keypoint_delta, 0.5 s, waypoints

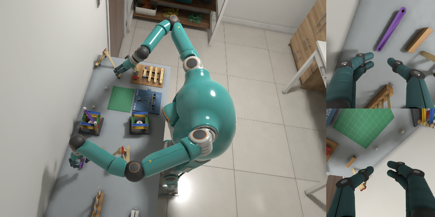R -100 1211 1097, -54 84 8, -63 -34 -69, 30, tips 0 -24 145, 12 23 146, -12 22 146. L -246 1338 550, -3 100 0, 91 3 41, 30, tips 0 24 145, 12 -23 146, -12 -23 147. Base. Camera 1421, 11 81 57, 99 -14 0

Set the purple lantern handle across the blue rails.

R500500500503501503497498497t500500500i500501500m500500500 L490520501503499493509501503t500499501i500500500m500499499 B500500500
